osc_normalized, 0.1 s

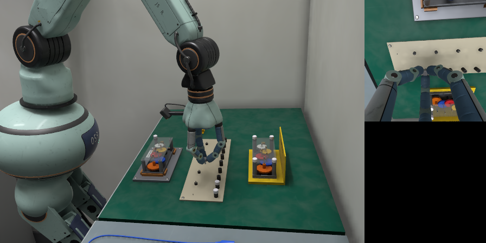R 426 -235 70, 0 0 -100, 67 74 0, 8, tips 0 -12 146, 11 6 147, -9 6 146. Base. Camera 426 -980 475, -6 92 -38, 100 3 -8

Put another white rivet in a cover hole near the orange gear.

[-0.125, 0.027, 0.034, 0.000, 0.000, 0.000, 1.00, 0.000, 0.000, 0.000, 0.000, 0.000, 0.000, 0.000, 0.000, 0.000, 0.000, 0.000, 0.000]
